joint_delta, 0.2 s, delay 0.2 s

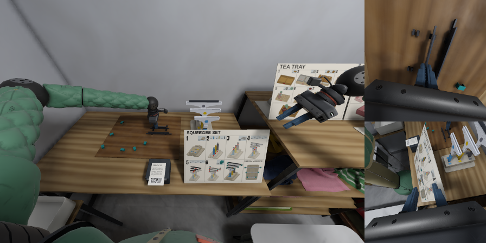R joints 110 86 -103 128 -54 72 123, 532 -350 376, -5 62 -79, 100 9 0, 36. L joints 91 47 -115 101 85 -65 -32, 765 272 48, 0 0 -100, -100 -7 0, 3. Torso joints 694. Base. Camera 144 7 698, 73 8 -68, 11 -99 0

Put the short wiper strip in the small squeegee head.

L505503504504505491499497 B500500500
